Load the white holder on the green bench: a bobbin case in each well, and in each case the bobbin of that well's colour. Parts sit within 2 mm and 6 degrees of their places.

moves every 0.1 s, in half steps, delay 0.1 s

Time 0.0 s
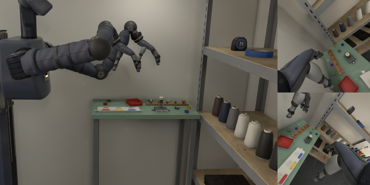C514 R487564623500600500599500511096t515488623i521606624m504606625r487607622l472604602e464530541 L516564680500600500401500489096t515512623i521394624m504394625r488393622l472396602e447580684

hold
E492499
E471498
E441496
E408494
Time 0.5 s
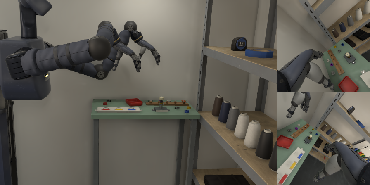C514 R487564624500600500599500511096t515488623i521606624m504606625r487607622l472604602e464530541 L516564680500600500401500489096t515512623i521394624m504394625r488393622l472396602e447580684

E380492
E360491
E350490
E350490
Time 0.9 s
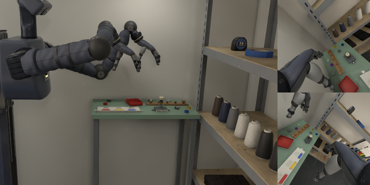C514 R487564623500600500599500511096t515488623i521606624m504606625r487607622l472604602e464530541 L516564680500600500401500489096t515512623i521394624m504394625r488393622l472396602e447580684

E362491
E383493
E414495
E449497
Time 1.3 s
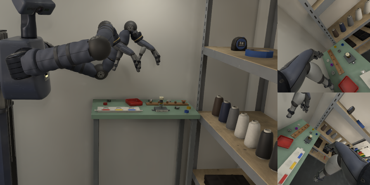C514 R487564623500600500599500511096t515488623i521606624m504606625r487607622l472604602e464530541 L516564680500600500401500489096t515512623i521394624m504394625r488393622l472396602e447580684

hold
hold
hold
hold
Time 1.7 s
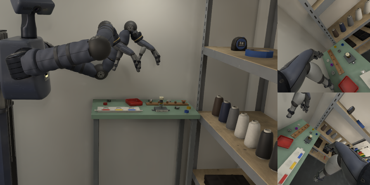C514 R487564623500600500599500511096t515488623i521606624m504606625r487607622l472604602e464530541 L516564680500600500401500489096t515512623i521394624m504394625r488393622l472396602e447580684

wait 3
B500500496
B500500489
B500500481
B500500473
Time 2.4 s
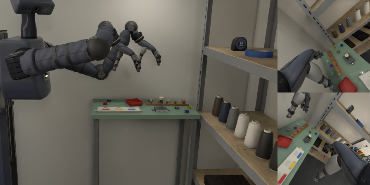C514 R488564620500600500600500508096t515488623i521606624m504606625r487607622l472604602e462530538 L518564676500600500400500492096t515512623i521394624m504394625r488393622l472396602e449580682

R500500497 L501500496 B500500465
R500500497 B500500458
L500498497 B500500452
B500500446
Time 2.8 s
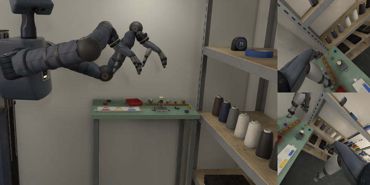C514 R489564604500600500600500496096t515488623i521606624m504606625r487607622l472604602e453530526 L525564656500600500400500504096t515512623i521394624m504394625r488393622l472396602e458580670

B500500440
R500500497 L500500497 B500500435
B500500430
B500500426
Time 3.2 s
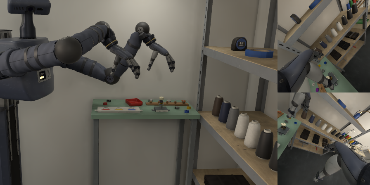C514 R486564580500600500597500477096t515488623i521606624m504606625r487607622l472604602e436530509 L532564623500600500403500524096t515512623i521394624m504394625r488393622l472396602e469580650

R498498499 B500500422
B500500420
L498498499 B500500418
B500500417
